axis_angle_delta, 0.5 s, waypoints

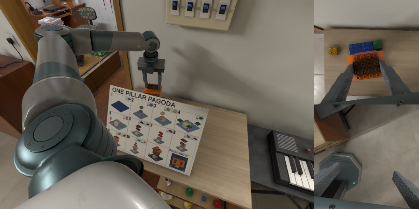R 432 -294 1103, 0 0 -100, 0 -100 0, 128. L 491 611 949, 9 8 -99, 67 -74 0, 63. Base. Head 52 45. Camera 103 65 1469, 43 56 -71, 79 -61 0

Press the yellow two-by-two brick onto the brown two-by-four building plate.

right position: 0.0 0.1 0.1
left position: 0.0 0.0 0.1; gripper: 7.8
base: 0.0 0.0 0.0
head: -0.1 0.0
